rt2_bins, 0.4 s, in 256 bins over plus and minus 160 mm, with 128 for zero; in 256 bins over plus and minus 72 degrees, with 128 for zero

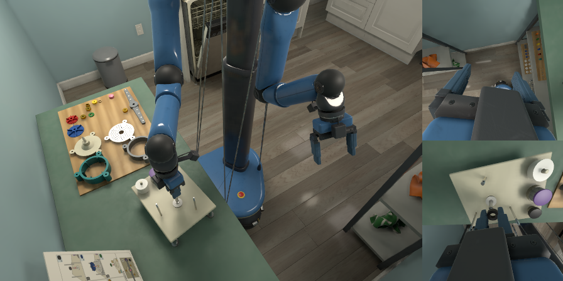R 558 102 167, 0 0 -100, -33 -94 1, 24. L 254 497 267, 24 40 -88, 66 -73 -15, 94. Base. Camera 838 447 930, -52 -35 -78, -52 86 -4

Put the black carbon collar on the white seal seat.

0 129 132 126 128 128 128 216 128 128 128 128 128 128 0 128 128 128
